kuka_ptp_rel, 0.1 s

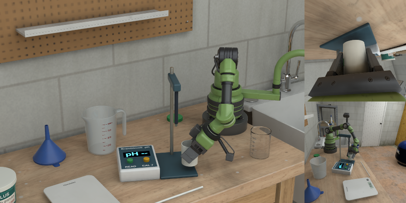R joints -5 66 82 -71 61 122, 372 -79 65, 0 -64 -77, 100 0 0, 55. Camera 1840 161 849, -90 -22 -38, -23 97 -1

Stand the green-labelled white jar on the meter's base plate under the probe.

PTP_REL {A1 1.35, A2 0.66, A3 -0.50, A4 -0.69, A5 -0.82, A6 -0.09}
GRIP(53.0)
